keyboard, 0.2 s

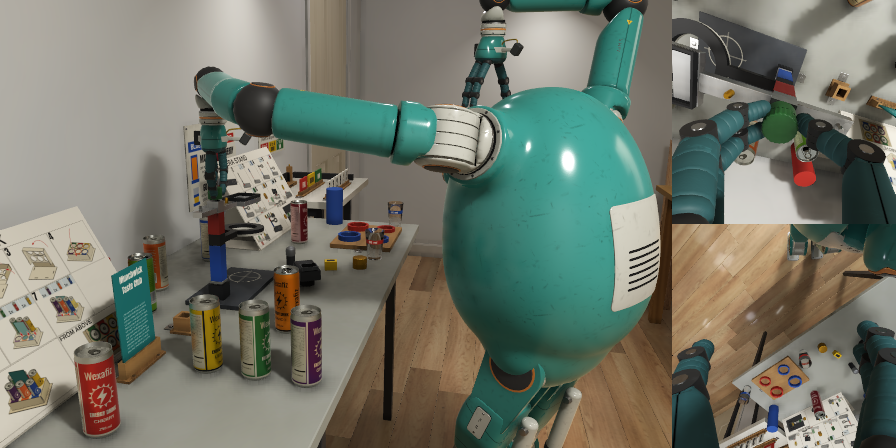R 368 61 1415, 0 100 0, -77 0 -64, 126, tips 0 -75 146, 12 74 147, -12 74 147. L -273 253 1273, -1 100 -2, 0 -2 -100, 22, tips 0 18 145, 12 -20 146, -12 -22 146. Base. Camera 523, 0 25 97, 100 0 0

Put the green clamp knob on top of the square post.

L> f1 s1 x15
